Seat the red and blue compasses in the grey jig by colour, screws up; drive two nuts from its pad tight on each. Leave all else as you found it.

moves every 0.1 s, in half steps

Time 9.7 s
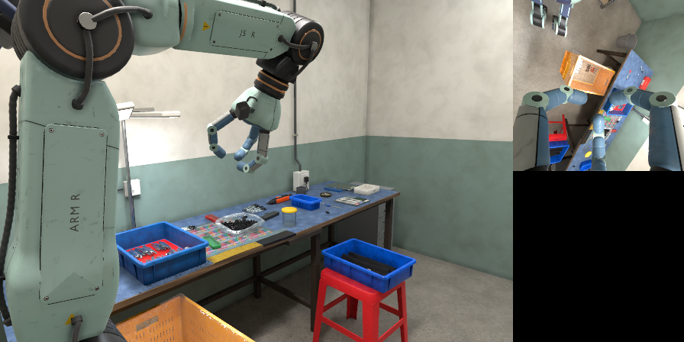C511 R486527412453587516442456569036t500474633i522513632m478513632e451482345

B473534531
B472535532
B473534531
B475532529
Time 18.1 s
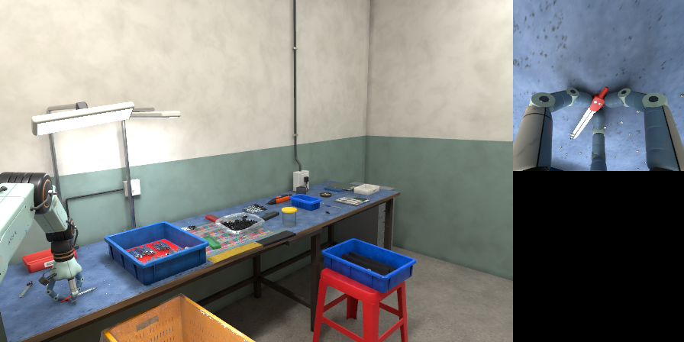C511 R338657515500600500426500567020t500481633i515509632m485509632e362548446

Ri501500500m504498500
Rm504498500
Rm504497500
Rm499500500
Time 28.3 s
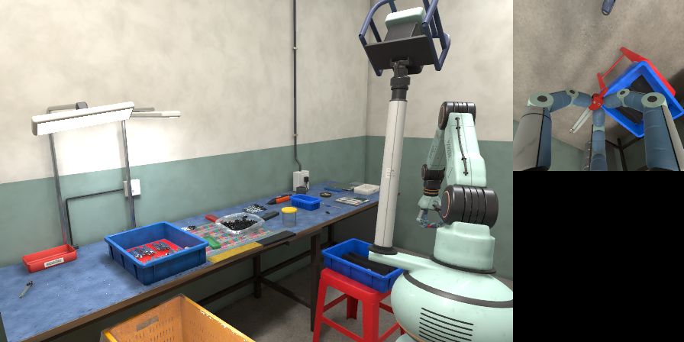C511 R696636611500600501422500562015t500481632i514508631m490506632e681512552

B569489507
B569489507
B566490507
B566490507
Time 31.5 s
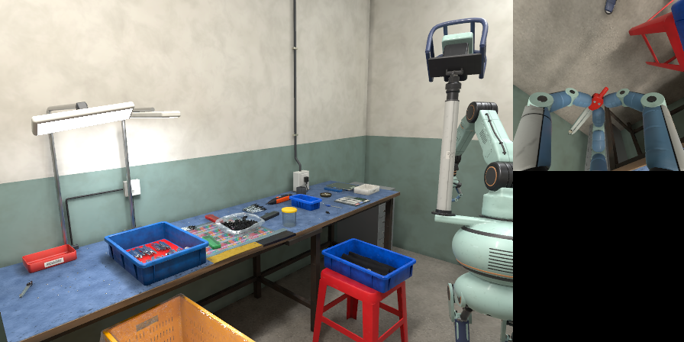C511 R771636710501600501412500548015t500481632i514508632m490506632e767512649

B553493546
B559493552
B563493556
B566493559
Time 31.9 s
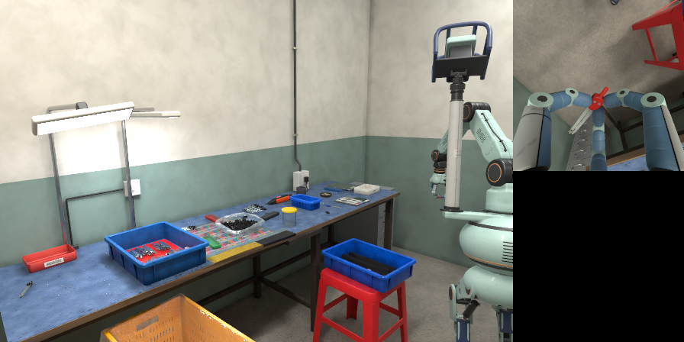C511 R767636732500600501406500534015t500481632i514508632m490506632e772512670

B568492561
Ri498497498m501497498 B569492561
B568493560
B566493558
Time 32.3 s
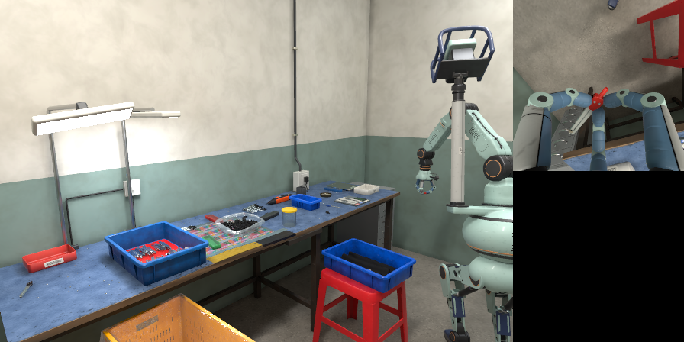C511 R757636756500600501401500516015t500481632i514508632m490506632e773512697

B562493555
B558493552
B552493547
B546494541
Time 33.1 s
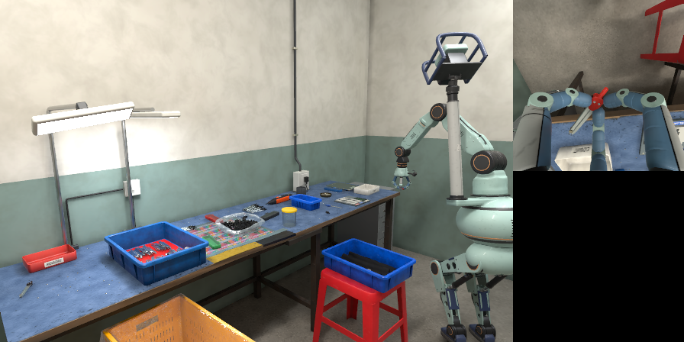C511 R736637786500600500400500491015t500481632i514508632m490506632e767512732

B506499506
B505501507
B511502517
B519504531
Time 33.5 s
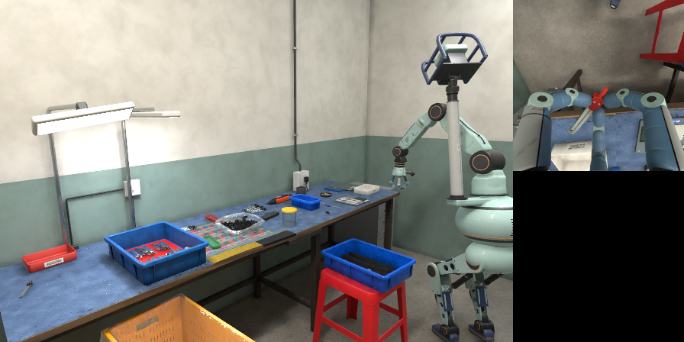C511 R732636787500600501401500488015t500481632i514508632m490506632e765512735

B527506543
B534508554
B538509560
B542510567
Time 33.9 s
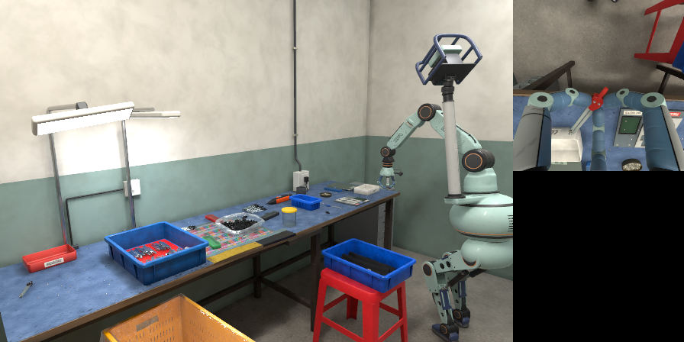C511 R712636790500600501404500473015t500481632i514508632m490506632e751512743

B546511574
B547512577
B546512574
B544511571
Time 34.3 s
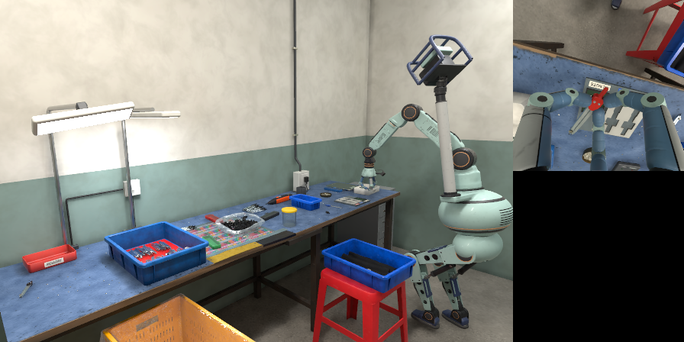C511 R680636788500600501413500451015t500481632i514508632m490506632e730512751

B541510566
B537509561
B533508553
B526506541
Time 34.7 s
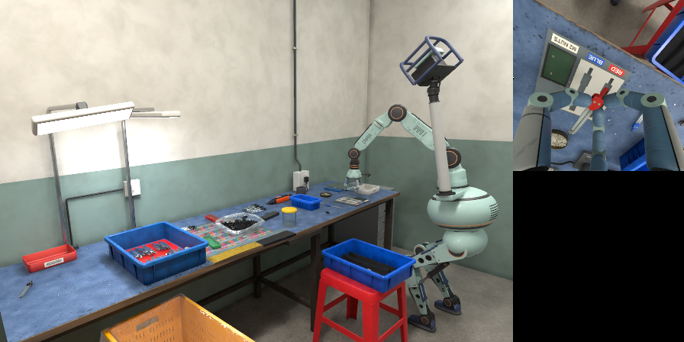C511 R656637781500600500423500436015t500481632i514508632m490506632e711512754

B518504530
B511502519
hold
hold
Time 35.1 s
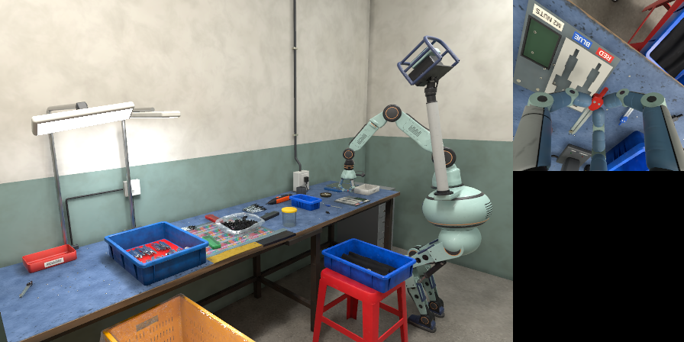C511 R648637777500600501427500431015t500481632i514508632m490506632e705512754

hold
hold
hold
R509526502
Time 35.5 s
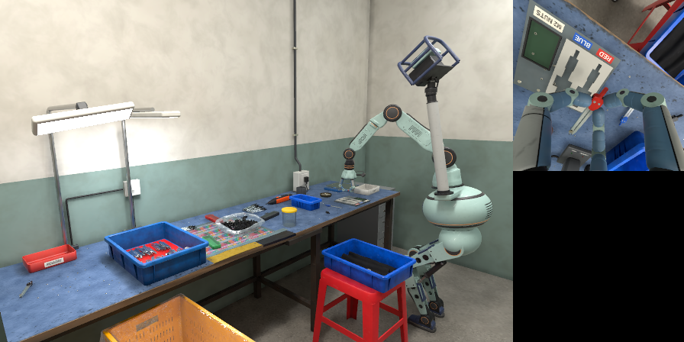C511 R648636777500600500427500431015t500481632i514508632m490506632e705512754

R519550502500502500500
R522558502
R522554502498502499500
R514532501
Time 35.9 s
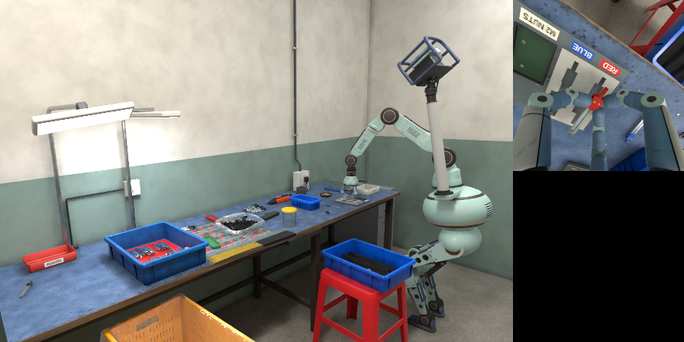C511 R652648778500600500426500432015t500481632i514508632m490506632e702518757

R504510501
hold
R500500500
hold
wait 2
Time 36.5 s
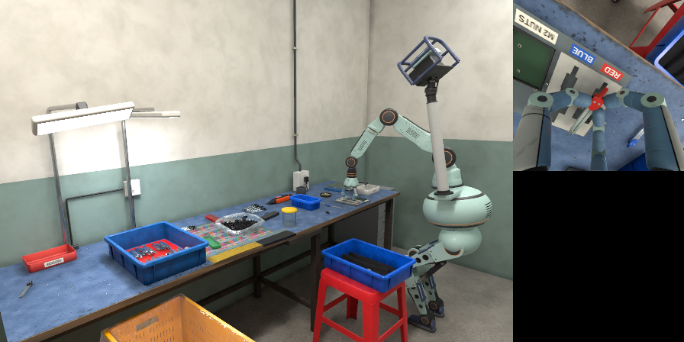C511 R653649778500600500426500432015t500481632i514508632m490506632e702518758

R497508500502498507500i498496498m501498499
R494514501504498511500
R494518501504498511500
R494518501504498511500
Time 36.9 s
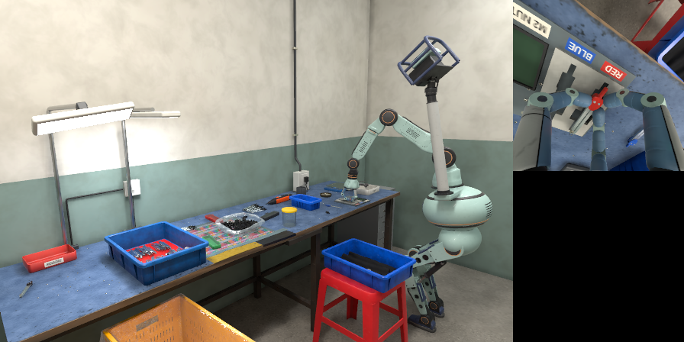C511 R652653778493600502428496431015t500481632i514508632m490506632e701519758

R497514500
R500510500
hold
hold
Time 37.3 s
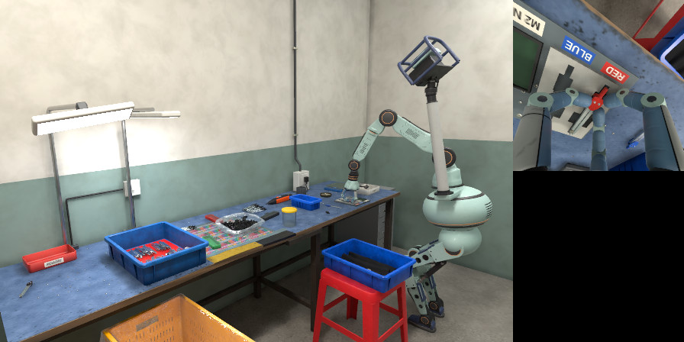C511 R651654778491600503428496431015t500481632i514508632m490506632e701519758

hold
Rt500502499i499498499m500499500
Rt500501500i499500500m501500500
Rt500498500i502501500m498501500
Rt500495500i504502500m496502500
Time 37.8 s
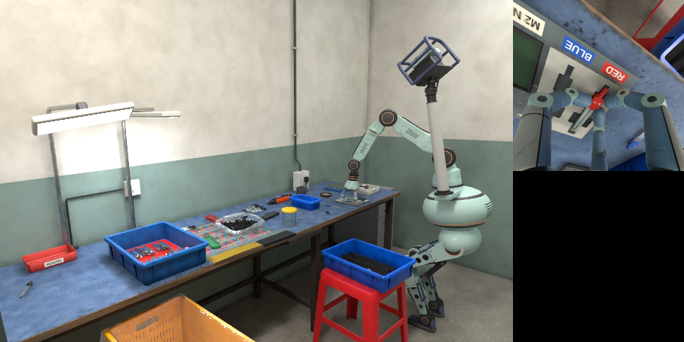C511 R651654778491600503428496431016t500480632i515509632m490507632e701519758

Rt500491500i508504500m488506500
R498498499t500491500i509505500
R498484499t500492501i508505501
R497466500499506502500t500498501i503502501
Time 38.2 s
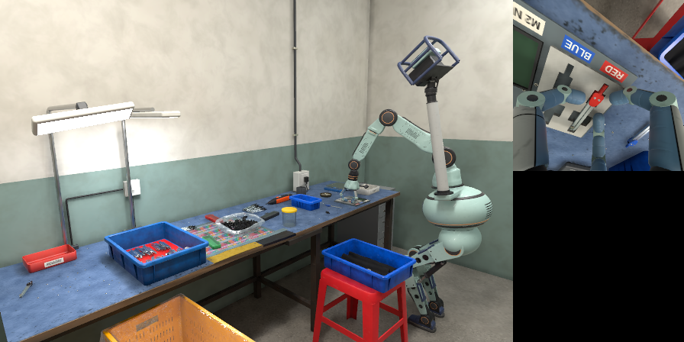C511 R651653778491600503428496431038t500471632i523513632m479512632e702519758

R490458500499524502500t500503501i500500501
R481458498497542503500i498499500
R477464497496552505500t500503500
R477472497495556503500
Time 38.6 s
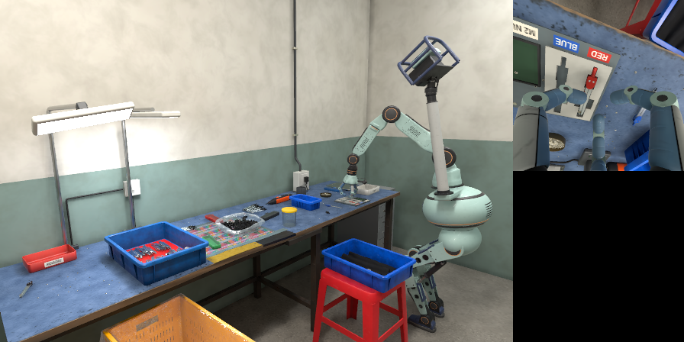C511 R648644778489599503412492454036t500473633i523513633m478513632e705514755

R478484495494556501500
R477490494494556501500
R477496494494556501500
R475498495494556501500
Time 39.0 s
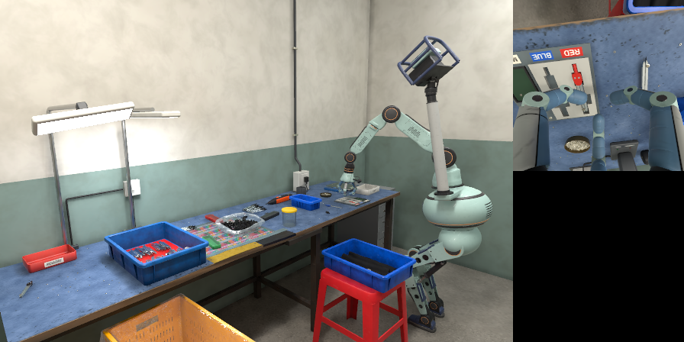C511 R643641777490599503401490495036t500474633i523513633m478513632e703514754

R477500494494556501500
R477500494494556501500
R478500495494556498500
R478500495494558498500
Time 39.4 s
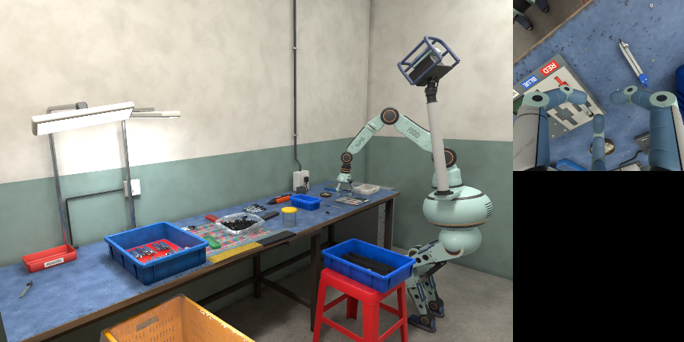C511 R638641775492600503408492538036t500474633i523513633m478513632e700517753

R478502492496556499500
R478502492496556499500
R479500491496556499500
R478500492497556500500
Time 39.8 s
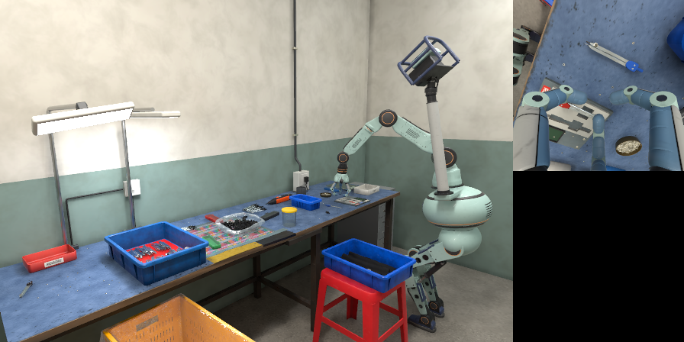C511 R633641773494600502433494574036t500474633i523513633m478513632e697520752

R479502493497556500500
R479502491496556499500
R479500491496556499500
R479500491496558499500
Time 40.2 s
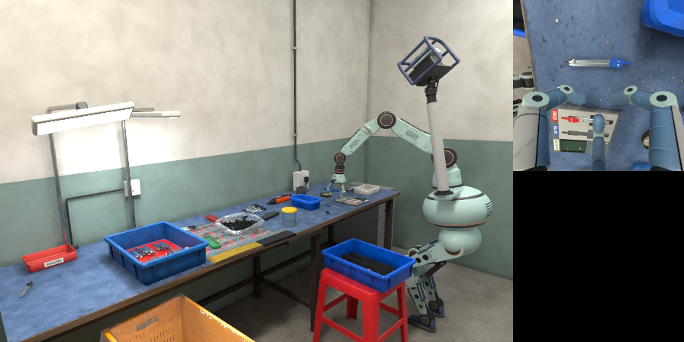C511 R628641772495600501469497595036t500474633i523513632m478513632e695523752

R480500489498556499500
R479500491498556499500
R481502492497558497500
R482504490497556497500
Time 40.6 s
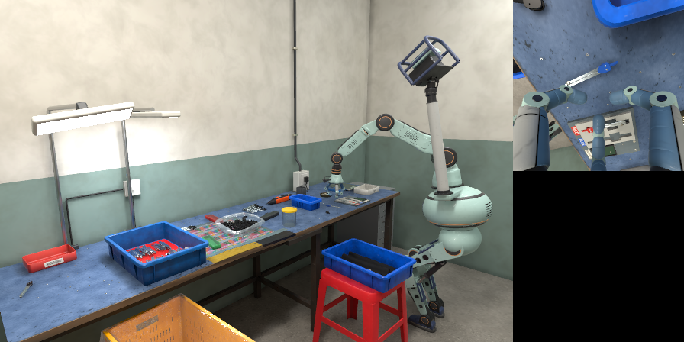C511 R624642769497600501513500599036t500474633i523513632m478513632e692526750

R480506489498556499500
R480508489500554497500
R485510490500550497500
R488510493500542497500
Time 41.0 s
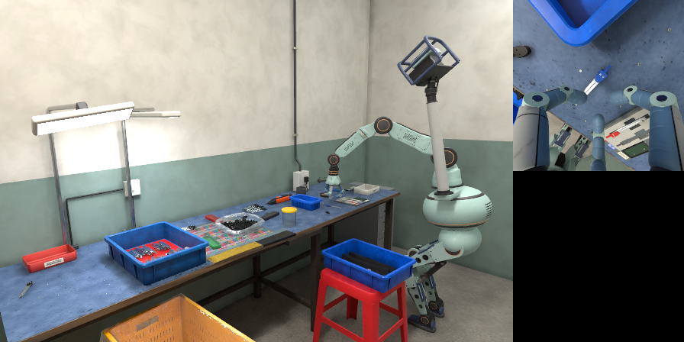C511 R620643767499600500551500586036t500474633i523513632m478513632e689530749

R491508495498528499500
R494504498500516500500
R497502500500508500500
R500500500500502500500
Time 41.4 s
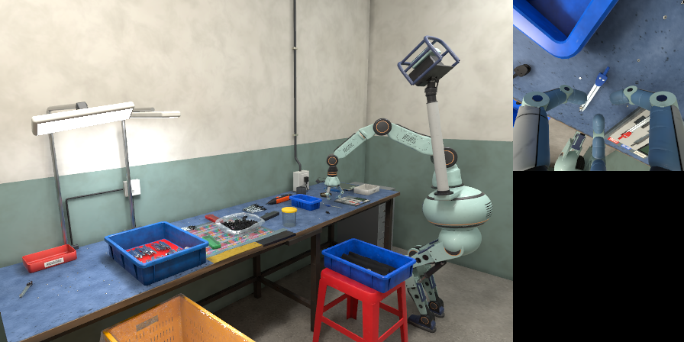C511 R619644766500600500564500577036t500474633i523513632m478513632e688532749

hold
hold
hold
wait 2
R492520504
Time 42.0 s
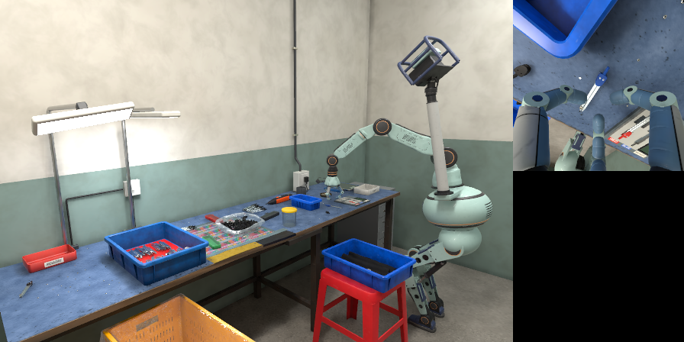C511 R619644766500600500564500577036t500474633i523513632m478513632e688532749

R485540509
R485552509
R488548508
R493540505
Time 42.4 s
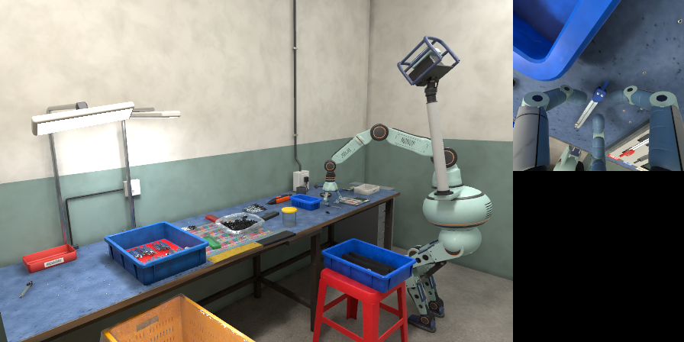C511 R616654768500600500564500577036t500474633i523513632m478513632e684541750

R499530502
R500516500
hold
hold
Rt500504501i497498501m504498501
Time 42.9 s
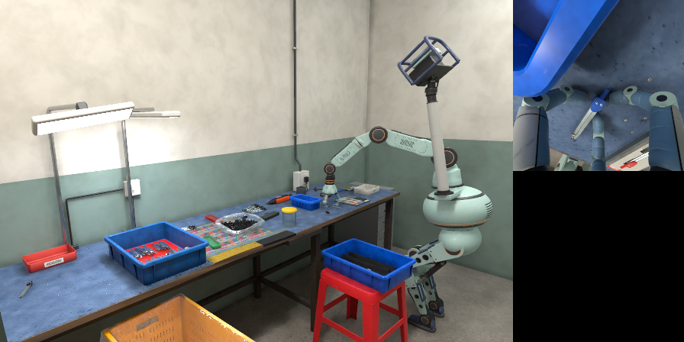C511 R615658768500600500564500577035t500474632i522513632m478513632e683544750

hold
Ri497498501m504498501
Rt500503500i496498500m504497500
Rt500503500i496498500m504497500
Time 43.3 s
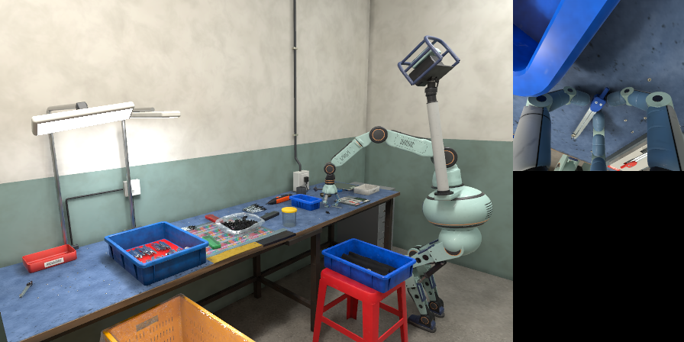C511 R615657768500600500564500577026t500478633i518511632m482511632e683544750

R503506500t500503500i496498500m504497500
Rt500503501i496498501m504498501
Rt500498501i497498501m504498501
R500506500t500498500i501500500m504498500
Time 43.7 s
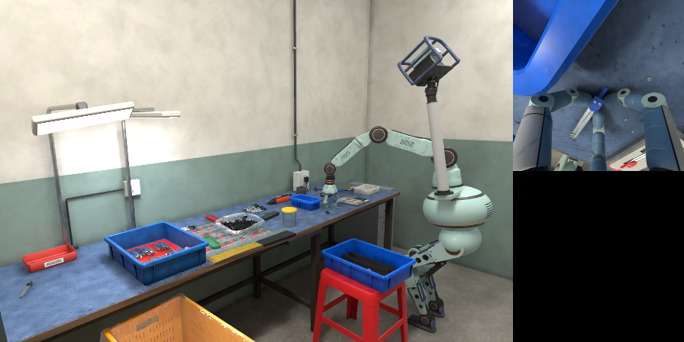C511 R616657768499600500564500577018t500481633i515509633m487508633e683543750

Rm504497500
Rt500501500i500499500m500499500
Rt500503499i496498499m501499499
Rt500504499i494496498m502498498
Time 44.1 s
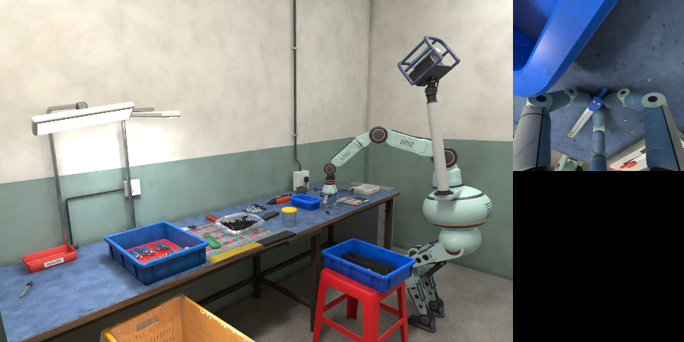C511 R615658768500600500564500577017t500480632i514509632m489507632e683544750

R501506498m503498498
Ri497497498
R503502500
R503488500
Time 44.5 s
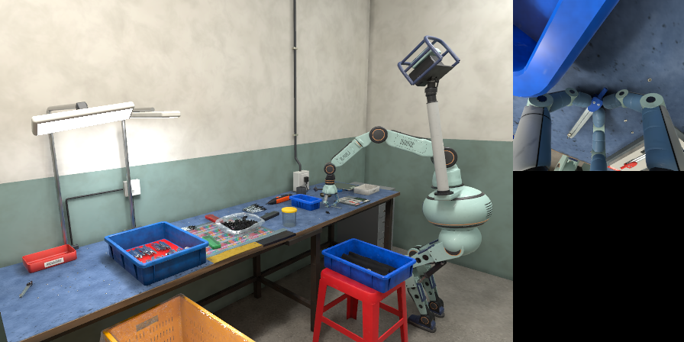C511 R616658768500600500564500577015t500480632i513508631m490507631e683544750

R502470501500496500500
R508448506502480501500
R515436513502462504500
R521440515502454504500
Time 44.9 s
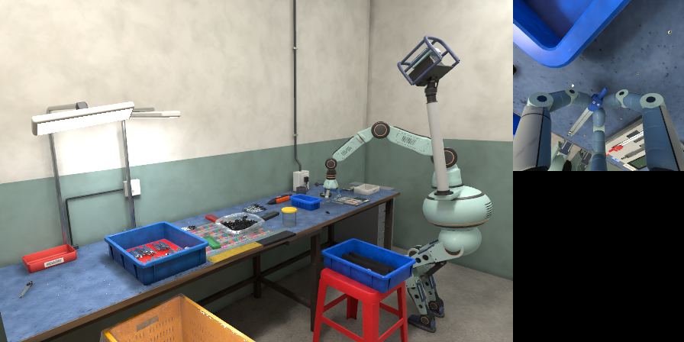C511 R617648770498600501551500586015t500480632i513508632m490507632e687535751

R524452515502450501500
R526466516502446501500
R526482516502446501500
R526494516503448500500
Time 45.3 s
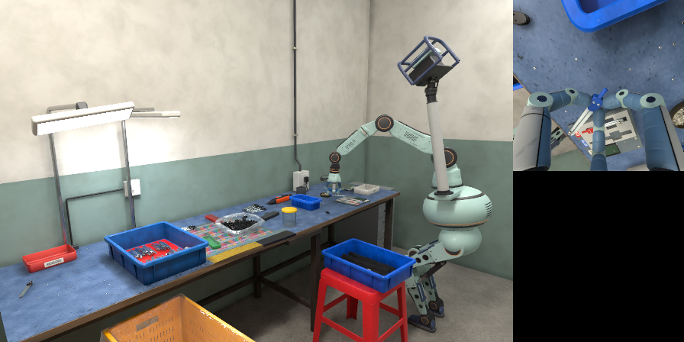C511 R623640773496600501514499599015t500480632i513508632m490507632e692526752

R527498514501446498500t500504498i497496498m502497498
R525500513501448498500
R527500514501448498500
R527500514501446498500
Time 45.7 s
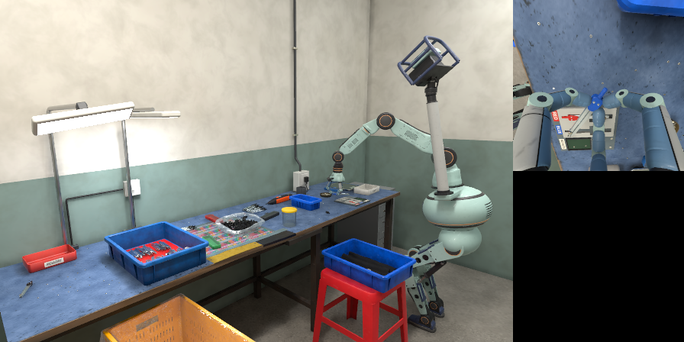C511 R629640777496600501474498597015t500480632i513508632m490506631e695523753

R525500513501446498500
R528502513501446498500
R528502513503448500500
R527502512503448500500
